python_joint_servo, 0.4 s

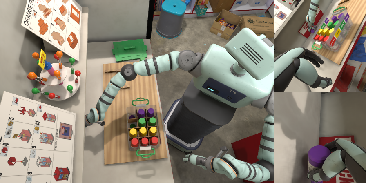R joints 65 66 -84 52 46 -35 50, 634 -603 43, 7 -57 -82, 99 -7 13, 40, tips 13 8 104, 18 60 105, 4 62 105. L joints 60 32 -30 108 103 -106 28, 467 29 195, 0 0 -100, -31 95 0, 40, tips 12 -13 105, 18 -65 106, 3 -66 105. Torso joints 236. Base. Camera 680 -164 1109, -38 -22 -90, -54 84 1
right.servo_j([1.141, 1.150, -1.457, 0.900, 0.804, -0.609, 0.875])
right.gripper.move(0.040)
right.move_thumb(0.013, 0.008, 0.104)
right.move_index(0.018, 0.060, 0.105)
right.move_middle(0.004, 0.062, 0.105)
left.servo_j([1.045, 0.561, -0.521, 1.883, 1.798, -1.851, 0.494])
left.gripper.move(0.040)
left.move_thumb(0.012, -0.013, 0.105)
left.move_index(0.018, -0.065, 0.106)
left.move_middle(0.003, -0.066, 0.105)
torso.move(0.236)
base.move(0.000, 0.000, 0.000)

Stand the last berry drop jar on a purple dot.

right.servo_j([1.138, 1.179, -1.448, 0.951, 0.798, -0.648, 0.908])
right.gripper.move(0.026)
right.move_thumb(0.013, 0.022, 0.103)
right.move_index(0.018, 0.052, 0.104)
right.move_middle(0.004, 0.056, 0.103)
left.servo_j([1.044, 0.561, -0.520, 1.884, 1.798, -1.851, 0.494])
left.move_thumb(0.013, -0.012, 0.105)
left.move_middle(0.004, -0.066, 0.105)
